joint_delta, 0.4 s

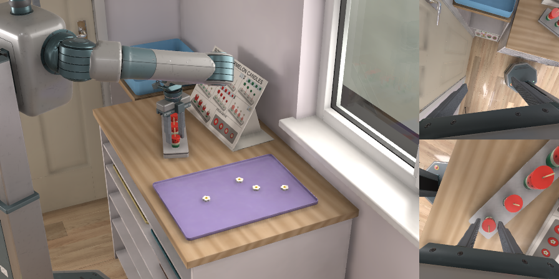R joints 78 33 -111 108 -109 68 -5, 520 -150 64, 0 0 -100, 100 -7 0, 51. L joints 23 101 -7 117 107 -100 26, 385 546 435, 0 0 -100, 0 -100 0, 128. Torso joints 882. Base. Camera -868 -1659 1238, 63 60 -50, 69 -73 -1

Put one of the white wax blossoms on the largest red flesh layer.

R514508506515512511500500 L501500499500500500500500 B500500500
